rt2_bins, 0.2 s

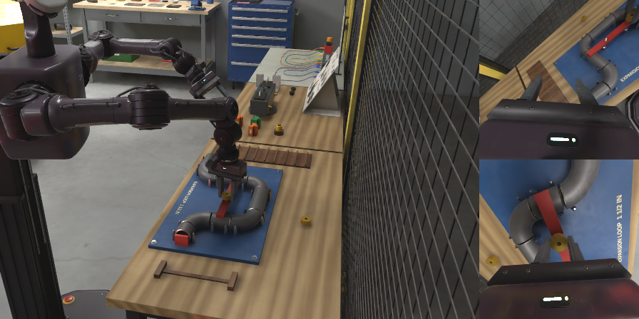R 568 -45 77, 0 1 -100, -87 50 0, 33. L 556 334 238, 66 -39 -64, -73 -54 -42, 67. Base. Camera 523 -1260 818, 6 89 -45, 100 -5 2

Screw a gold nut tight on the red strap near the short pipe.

0 128 128 128 128 128 47 255 128 128 128 128 128 128 100 128 128 128
